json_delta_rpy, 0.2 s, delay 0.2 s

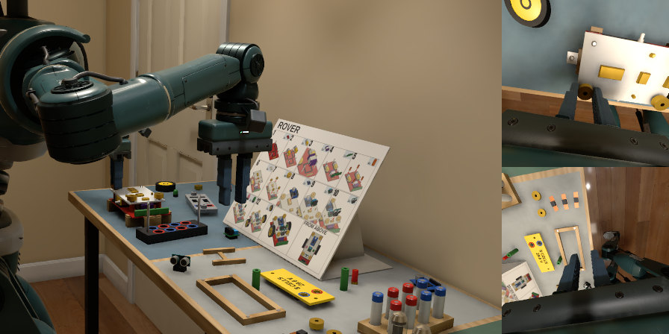R 279 -420 220, 0 0 -100, -100 -10 0, 19. L 315 300 75, 0 -1 -100, -4 -100 1, 23. Base. Camera -180 -1287 471, 48 85 -20, 87 -48 5

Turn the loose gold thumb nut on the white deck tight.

{"left": {"position": {"x": 0.2, "y": -0.4, "z": 0.0}, "rotation": {"roll": 0.0, "pitch": 0.0, "yaw": -0.4}, "grip": 0.11}}
